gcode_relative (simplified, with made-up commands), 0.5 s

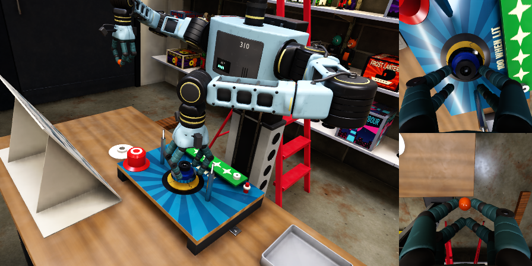R 306 -394 221, 0 0 -100, 0 -100 0, 16, tips 19 -17 131, 19 15 131, -19 6 128, -19 -6 128. L 449 165 104, -1 0 -100, -95 31 1, 42, tips 19 29 131, 19 -29 131, -19 -29 131, -19 29 131. Base. Camera 850 576 534, -63 -60 -49, -73 68 10

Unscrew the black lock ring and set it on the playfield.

T1 G91 G1 X0.0 Y0.0 Z0.0 A0.0 B0.0 C0.0 S0.2
T2 G91 G1 X3.4 Y-2.0 Z0.4 A-0.2 B-0.4 C-12.6 S15.4
T2 M100 (thumb) 0.0 -8.5 -0.2
T2 M100 (index) 0.0 6.7 0.1
T2 M100 (middle) 0.0 11.2 0.1
T2 M100 (ring) 0.0 -11.2 0.1
